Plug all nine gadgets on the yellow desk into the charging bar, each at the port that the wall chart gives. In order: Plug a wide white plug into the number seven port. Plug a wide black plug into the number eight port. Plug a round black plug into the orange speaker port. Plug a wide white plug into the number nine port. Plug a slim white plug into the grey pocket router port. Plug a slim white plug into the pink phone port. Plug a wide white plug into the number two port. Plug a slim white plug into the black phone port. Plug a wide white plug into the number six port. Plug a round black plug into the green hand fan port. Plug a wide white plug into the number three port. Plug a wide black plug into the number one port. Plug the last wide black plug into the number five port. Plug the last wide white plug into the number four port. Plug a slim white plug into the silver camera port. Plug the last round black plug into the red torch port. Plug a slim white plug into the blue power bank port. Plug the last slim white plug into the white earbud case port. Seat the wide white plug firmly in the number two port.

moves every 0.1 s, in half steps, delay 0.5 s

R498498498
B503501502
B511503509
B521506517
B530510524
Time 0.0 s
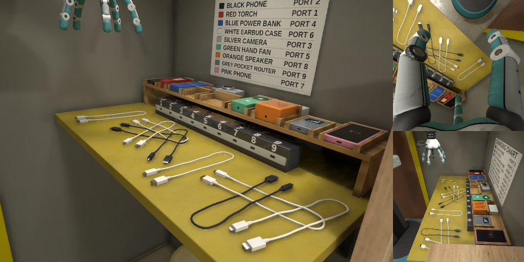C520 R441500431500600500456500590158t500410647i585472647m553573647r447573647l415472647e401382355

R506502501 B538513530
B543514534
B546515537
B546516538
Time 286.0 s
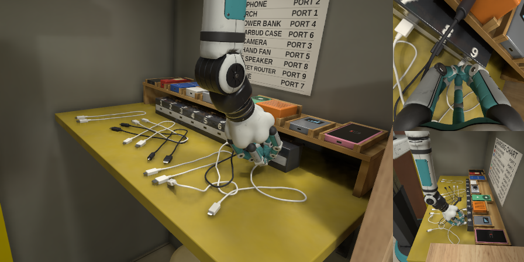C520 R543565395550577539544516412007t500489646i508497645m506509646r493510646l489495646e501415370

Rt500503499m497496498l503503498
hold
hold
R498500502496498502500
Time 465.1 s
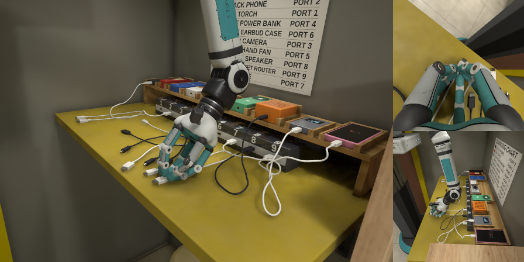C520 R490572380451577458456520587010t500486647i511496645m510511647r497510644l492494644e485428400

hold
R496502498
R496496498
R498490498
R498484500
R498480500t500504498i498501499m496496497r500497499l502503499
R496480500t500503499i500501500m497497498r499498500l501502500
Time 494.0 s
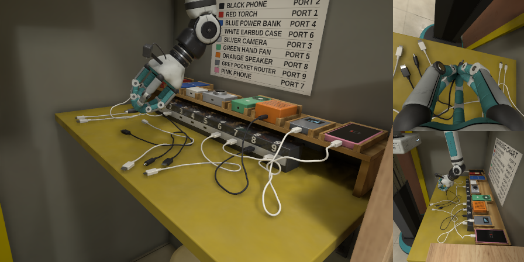C520 R467545420437577486503520598008t500488645i509496644m507509645r495511645l490495644e475400415

R519494488500536500500
R517494488500538500500
R515496488502536500500
R517496488502536500500
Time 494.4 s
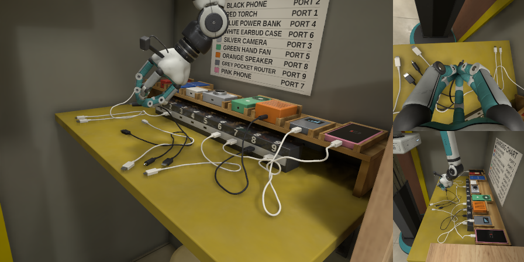C520 R470542420436577504530520593008t500488645i509496644m507509645r495511645l490495644e477398406

R517496490500536500500
R517494490500536500500
R517494490500536500500
R517494488500536500500
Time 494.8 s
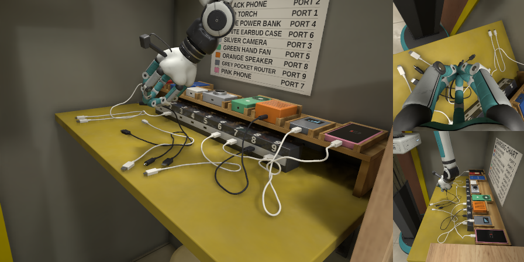C520 R474541418440577522555520581008t500488645i509496644m507509645r495511645l490495644e478397397

R517496490500536500500
R515496490500536500500
R515496490500536500500
R515494490500536498500
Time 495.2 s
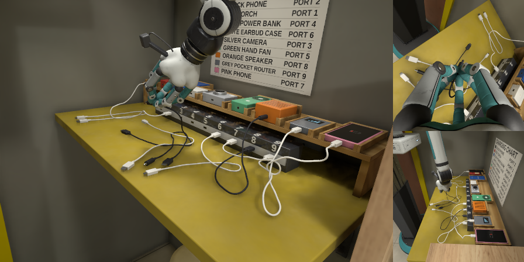C520 R479540416448576538575520563008t500488645i509496644m507509645r495511645l490495644e478396389

R515494492500536498500
R517496492500536500500
R517498492500536500500
R519500494500536500500
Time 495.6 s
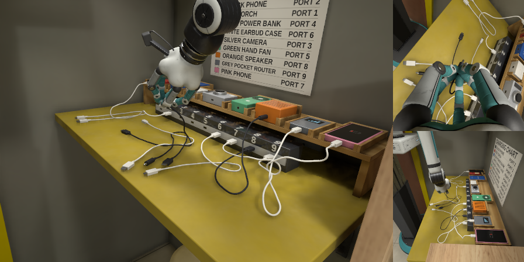C520 R484540415460576551589520540008t500488645i509496644m507509645r495511645l490495644e478394382

R518500498500536500500
R518502498500536498500
R518502498500536498500
R520502498500536500500
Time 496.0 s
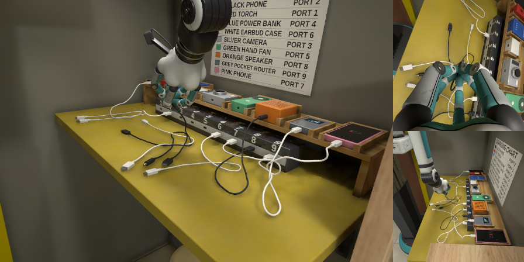C520 R488539413476576560597520514008t500488645i509496644m507509645r495511645l490495644e477393377

R520502498500536500500
R520504498502536500500
R520504498500536498500
R520502500500536498500
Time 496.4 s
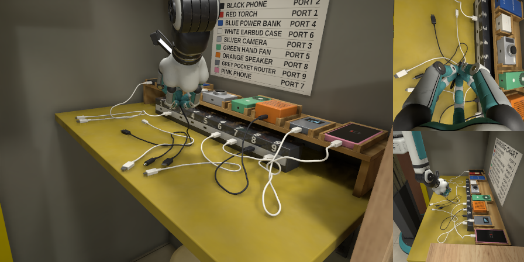C520 R493540413493577564597520486008t500488645i509496644m507509645r495511645l490495644e476392375

R520502500500536500500
R520504502500536500500
R521504506502536498500
R524504515506536497500
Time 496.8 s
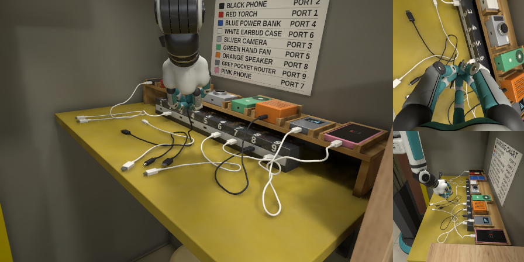C520 R499541412511576564590521460008t500488645i509496644m507509645r495511645l490495644e476392375

R528506523509534493500
R531506530509534491500
R532508534509534491500
R532508536511532489500
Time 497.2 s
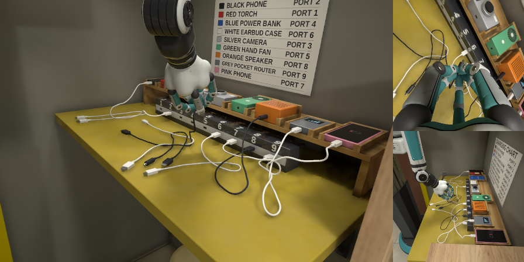C520 R505542413528576559575520438008t500488645i509496644m507509645r495511645l490495644e477393378

R530506534509530489500
R531504532507524491500
R529504529505516493500
R522502521
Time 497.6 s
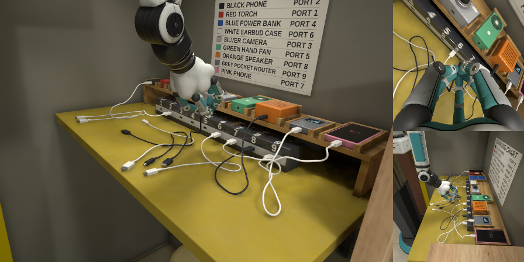C520 R512543418546571553557522421008t500488645i509496644m507509645r495511645l490495644e479398386

R513500514
hold
R500498500
hold
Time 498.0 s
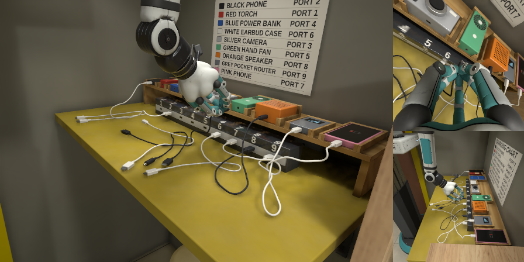C520 R520545425560564547542524413008t500488645i509496644m507509645r495511645l490495644e481403396

hold
hold
R500498502
R502498504
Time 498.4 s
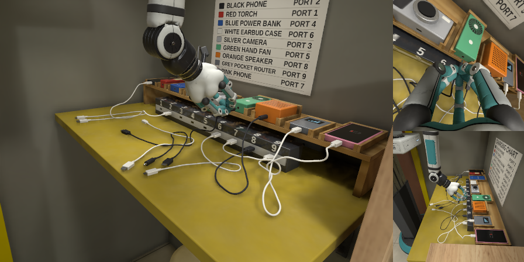C520 R523545428562564546541524412008t500488645i509496644m507509645r495511645l490495644e481404398

R501498506
R502498504
R500498502
hold
hold
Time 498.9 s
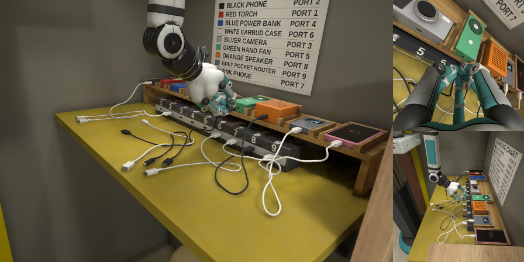C520 R523545428562564546541524412008t500488645i509496644m507509645r495511645l490495644e481404399

hold
R500500500
hold
R502498502
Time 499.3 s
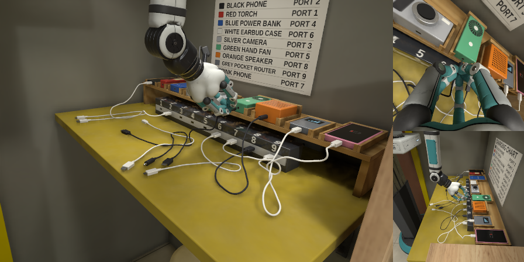C520 R523545429562564546541524412008t500488645i509496644m507509645r495511645l490495644e480404399

R502498502
R502498502
R504498502
R504498502
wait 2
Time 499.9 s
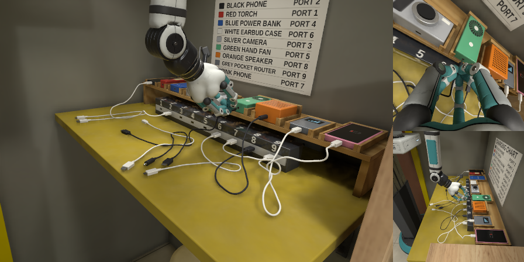C520 R524546430562564546541524412008t500488645i509496644m507509645r495511645l490495644e480404400

R502498500
R504496500
R506496501
R508496503
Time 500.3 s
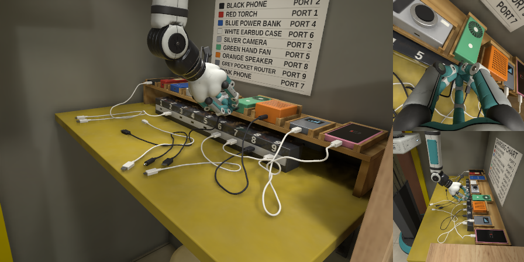C520 R525546430562564546541524412008t500488645i509496644m507509645r494511645l490495644e480404400

R509498507t500504498i497502498m497496497r501495497l503502498
R511496509
R513496510l504502498
R515496510r503494497
R515496510
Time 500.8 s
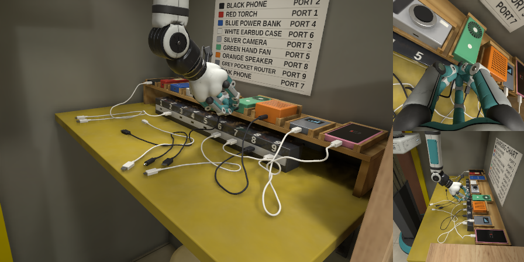C520 R525545430562564546541524412008t500488645i509496644m507509645r494511645l490495644e480404400

R517496510
hold
Rm498496498
R515496510t500502499
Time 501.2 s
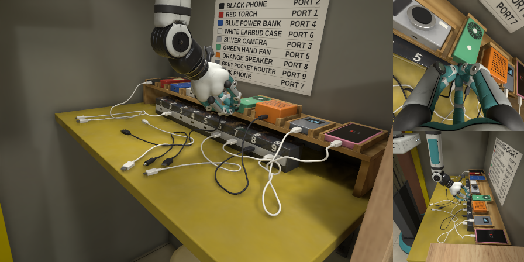C520 R526545431561564546541524412009t500489645i509497644m506509645r492512645l487496645e480404401

hold
Rt500501500i500500501m500498499r503496498l505501498
R515494510t500501500i500500501
R513494508t500501500i499500500r503496498
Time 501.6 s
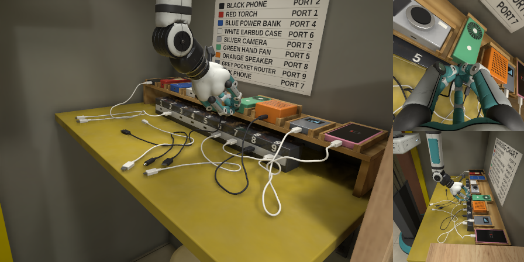C520 R526545431561565546540524412009t500489645i509497644m505509645r491512646l486496646e480403401

R511492507i499500499
R511492505t500501499l506500498
R513492508
R515494510
R513496510
R511496509
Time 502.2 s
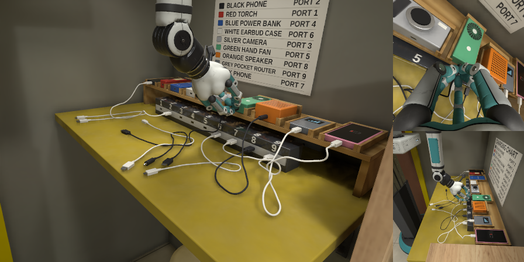C520 R526545431561565546541524412010t500488646i510497645m505509645r490513647l484497646e480403401

hold
hold
hold
R506498503
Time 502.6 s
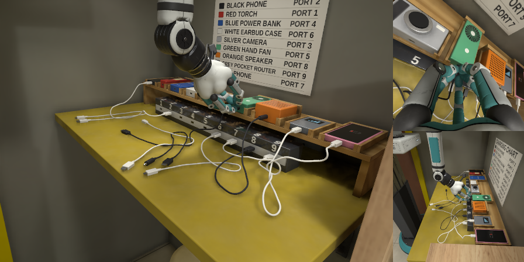C520 R528544432561565546541524412010t500488645i510497645m505509645r491513647l485496647e480402401

R500498498
R500498498t500501500i499500500m501500500r502496498l504501498
R500498498t500498501i503499501m503502501r500498499l501501499
R498496498t500494501i507498502m505505502r498501500l497500500
R496496498t500496500i504499501m503503501r499500500l499500500
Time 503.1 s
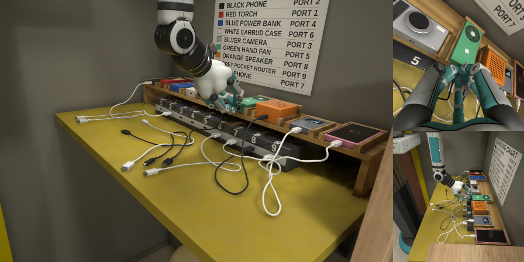C520 R528544432561564546541524412010t500488645i510497645m505509645r491514647l485495647e479402401

R493494495498500502500t500495500i506498501m504505501r497503500l497499500
R487490490495500506500t500498500i502499500m502502500r498501500l499500500
R481484486493500509500t500496500i505498500m503504500r497504500l496499500
R478476481490500513500t500498500i502499500m501502500r499501500l498500500
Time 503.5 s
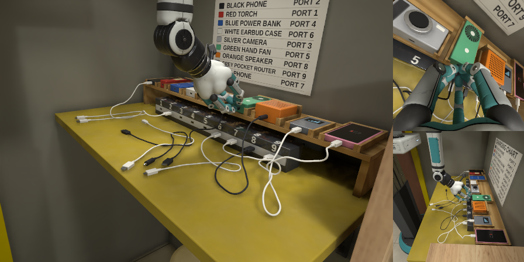C520 R528544432562564546541524412014t500486646i513496646m508511646r491513647l484494647e480402401

R474464477488500515500t500495500i505498500m503504500r498504500l496499500
R470460477488500515500i504499500m503504500r498503500l496499500
R473476489493494511500r498503500
R475498503498488504500l498499500
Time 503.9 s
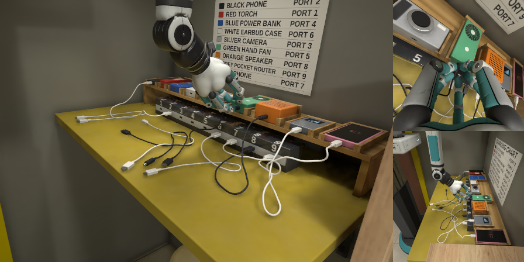C520 R525542430559568544540523411022t500481646i518494646m511515646r489515647l482494647e478398400

R468512513500480500500
R458516519500470500500
R451518521500466500500
R449518522500464500500
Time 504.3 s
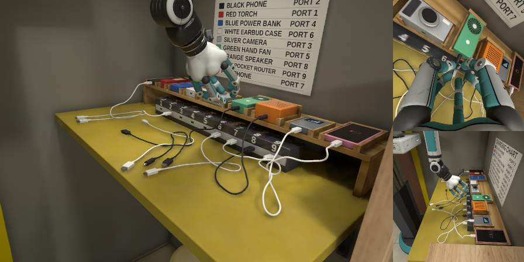C520 R519536426551576540540520410031t500476646i522493646m514519646r486519646l478493647e473387398

R449516524500464500500
R453512525500464500500
R457508527500464500500
R458504531500466502500
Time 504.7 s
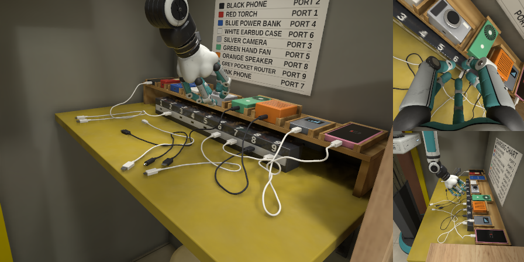C520 R511539430542576549557519420033t500476646i523493646m515520646r486520647l477493647e474390398

R460500534502466502500
R460500532502464500500
R460500532500464500500
R460498532500464500500
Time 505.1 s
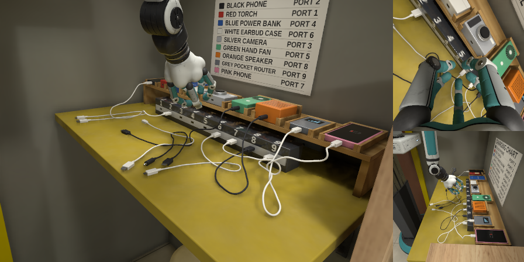C520 R500542436528577558576519438033t500476646i523493646m515520646r486520647l477493647e476393399

R462498534500464500500
R460500534500466500500
R460500534500466502500
R462500534500464502500
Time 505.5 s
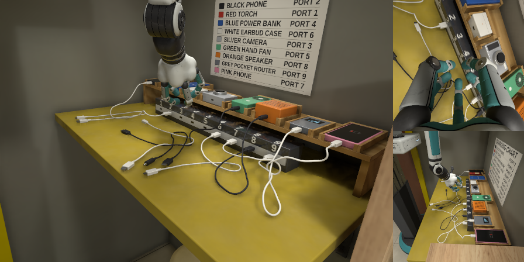C520 R491543444511577563590519461033t500476646i523493646m515520646r486520647l477492647e475393402

R462500532502464500500
R462504532502466500500
R462516532500468500500
R462532530500468500500
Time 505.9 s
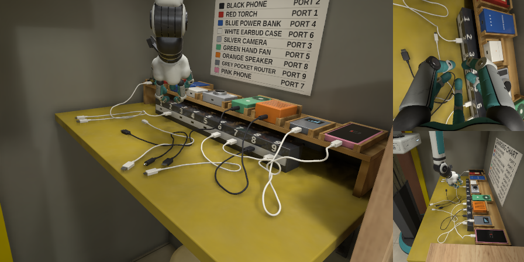C520 R482543452494577564597519486033t500476646i523493646m515520646r486520647l477492647e474394408

R465546528500470500500
R467554526500470500500
R469556525500472500500
R471552523500474500500
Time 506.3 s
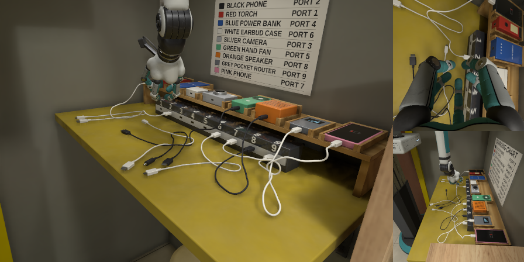C520 R473545459477577560597519512033t500476646i523493646m515520646r486520647l477492647e473396416

R478540518500480500500
R485526512500488500500
R491510505
hold
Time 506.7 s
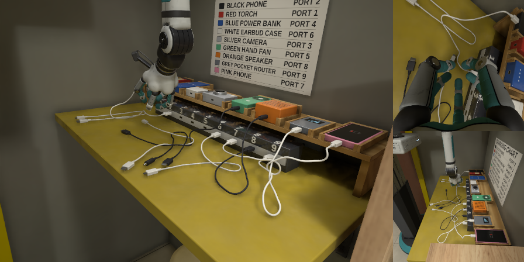C520 R466557466464577553592520534033t500476646i523493646m515520646r486520647l477492647e473408424

R500498498
hold
hold
R498506502502498500500
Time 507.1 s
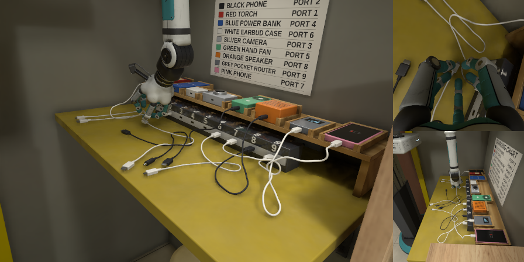C520 R462563469458577549588520544033t500476646i523493646m515520646r486520647l477492647e473415429

R497512506502496500500
R495520507
R495524507500498500500
R498518504
R498512498t500501500i499500500m499499500r501499500l502501500
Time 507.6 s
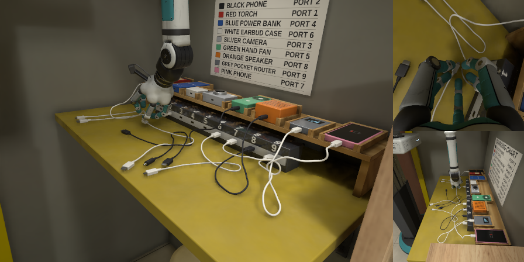C520 R462564469458577549588520544033t500476646i523493646m515520646r486520647l477492647e473416429

R505514491t500505500i496501500m497497500r503496500l505502500
R510516487t500508500i492502500m495494500r504493500l508503500
R507514489t500510500i490503500m494492500r503492501
R503510494t500504500i495502500m498496500r498497502
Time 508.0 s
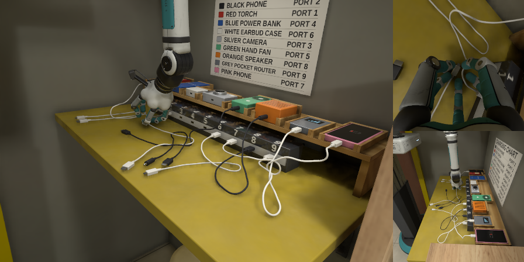C520 R461569471457576548587520546033t500476646i523493646m515520646r486520647l477492647e473420431

R498508496t500504500i494503499m497496500r498497502l500503502
R496508496t500502499i495503497m497498498r497499500l498502501
Rt500505497i491504495m494494496r499495498l502504499
R496508498t500506497i492503495m493493495r499494497l502504498
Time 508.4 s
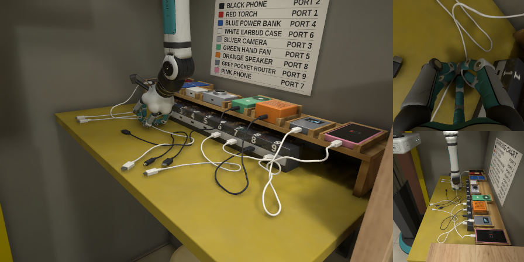C520 R463571469457576548587520546017t500483646i518493648m511516647r495513645l488493645e474423430

Rt500507497i492503496m492492495r500493497l503504498
Rr501494498l503504498
Rt500505498i495502498m494495497r500495499l502503499
hold
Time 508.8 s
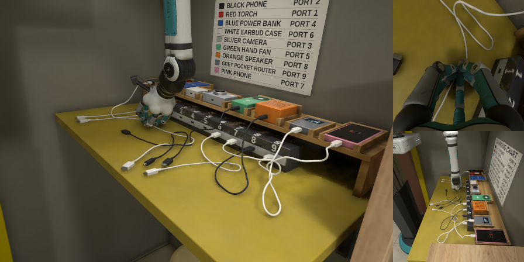C520 R463572469457576548587519546013t500486646i513496646m512513647r497511644l491494644e474424429

hold
Ri495502497
Rm493495496
hold
R494502497
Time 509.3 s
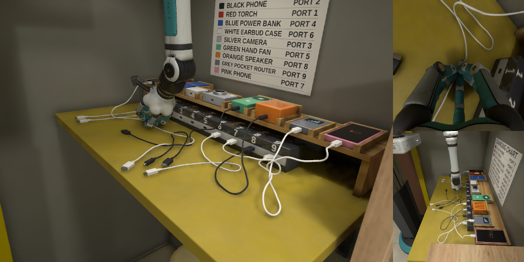C520 R463572469457576548587520546010t500487646i510496645m511511646r497509644l492495644e474424429

R494498495
R496492496
R496484496t500505497i494502497m493493496r501494497l504503498
R496480496t500505497m493493495r501493497l505503497
R496482498t500505497
R496482498i495501497
R496480500
R498486498
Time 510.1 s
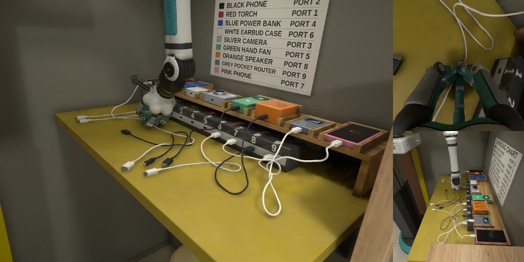C520 R463571469457576548587520546010t500488646i509497644m510511646r496510645l490496644e474422429

hold
hold
hold
R496498498
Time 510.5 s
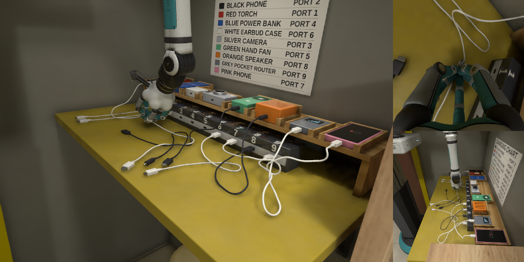C520 R463567469457577548587520546009t500488646i509498644m510511646r496510645l490496645e473418429

hold
Rr502493497
hold
hold
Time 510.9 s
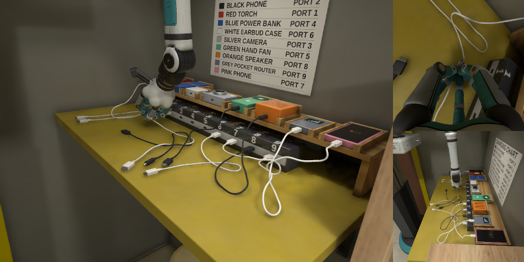C520 R463566469457577548587520545009t500488646i509498644m510511646r496510645l490496645e473418429

hold
hold
hold
hold
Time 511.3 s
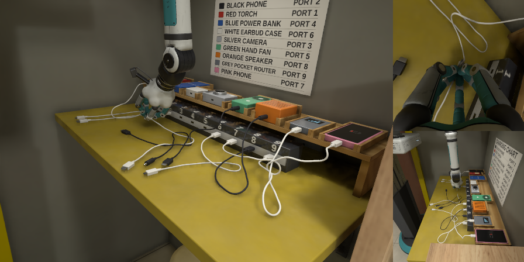C520 R463566469457577548587520546009t500488646i509498644m510511646r496510645l490496645e473418429

hold
hold
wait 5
R497494490500492500500
R496490479500486500500
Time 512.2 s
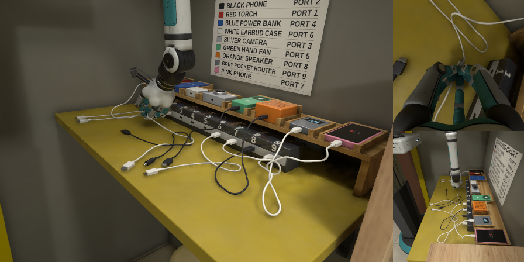C520 R463566469457577548587520546009t500489646i509498644m510511646r496510645l490496645e473418429

R494482465500476500500
R489478454500468500500
R486476448500464500500
R490474449500462500500
R493474451500462500500
R493476453498462502500
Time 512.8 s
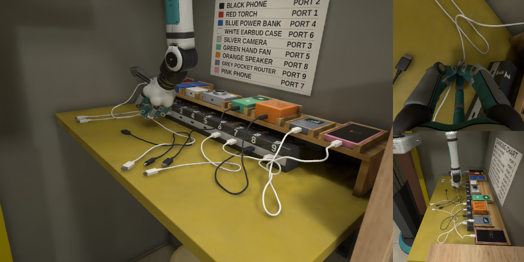C520 R463564466453577544582519554010t500489645i508499644m510513647r496511646l490497645e474416428

R495478455498462502500
R499482458500460500500
R505486460500460500500
R508488463498462500500
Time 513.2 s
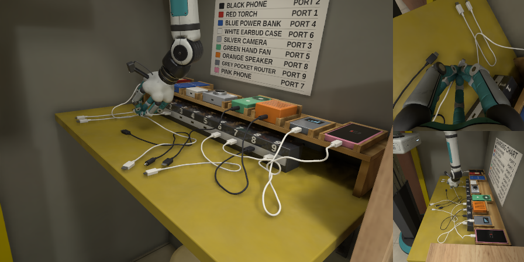C520 R460559454443577530564519575008t500489645i508498644m509510646r497510645l490496645e474412425

R508492465500462500500
R510494465500462500500
R510494465500464500500t500504498i497500499m495495497r500495497l504502498
R508494467500464500500t500503498i498500499m496496497l503502498
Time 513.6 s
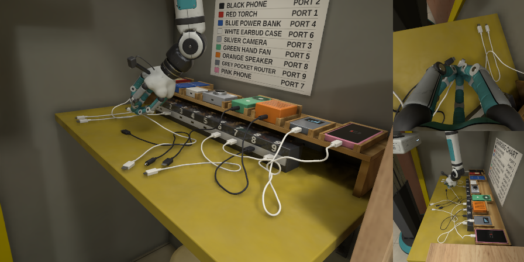C520 R459555445436576511539519590008t500489645i508498644m509510646r497509645l490496645e474409424

R508494467498462498500t500502499i499500500m496497498r499496498l502501499
R510494465498462498500t500503498i498500499m496496497r500495498l504502498
R510494465500462500500t500503499m496497498r500496499l503501499
R508494465500462500500t500502499i499500500m497498499r500498499l502501499
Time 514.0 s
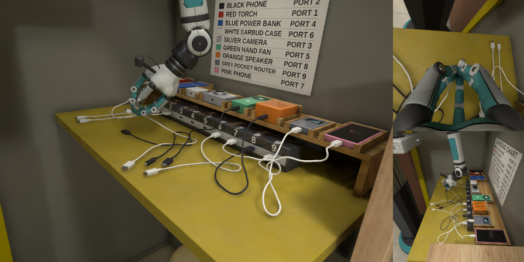C520 R462554437436576493513519597008t500489645i508498644m509510646r497509645l490496645e473409425

R508492465500462500500m497497498r500497499
R508494465500464500500m497498498
R512502463498464500500i499500499
R519508460498462498500
